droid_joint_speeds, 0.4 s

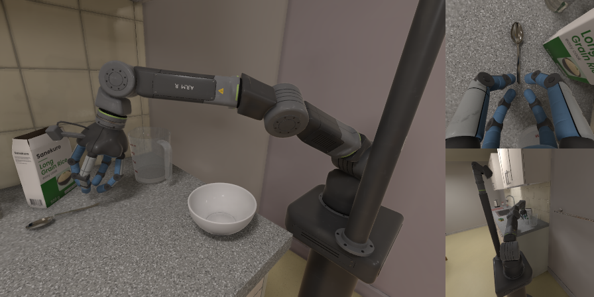R joints -70 59 -37 34 -142 -73 -90, 386 645 975, 12 34 -93, 77 -63 -13, 26, tips 0 -21 146, 22 0 147, 0 21 147, -21 0 147. Camera -141 730 1253, 68 -64 -36, -67 -74 6

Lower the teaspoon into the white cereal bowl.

[0.05, 0.20, 0.01, -0.20, 0.03, 0.03, 0.08, 0.83, 0.000, 0.000, 0.000, 0.000, 0.000, 0.000, 0.000, 0.000, 0.000, 0.000, 0.000, 0.000]
